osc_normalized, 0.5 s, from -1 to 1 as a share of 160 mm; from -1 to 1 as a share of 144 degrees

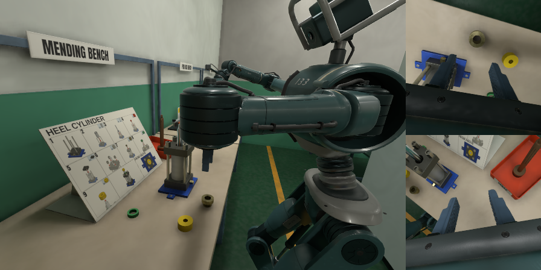R 468 -241 309, 45 45 -77, 71 -71 0, 49. L 366 104 153, 1 0 -100, -2 100 0, 55. Base. Camera 255 674 430, 22 -93 -30, -97 -24 5

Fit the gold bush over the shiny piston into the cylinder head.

[0.000, 0.000, 0.000, 0.000, 0.000, 0.000, 0.11, -0.049, 0.029, -0.482, 0.000, 0.000, 0.000, 0.00, 0.000, 0.000, 0.000]
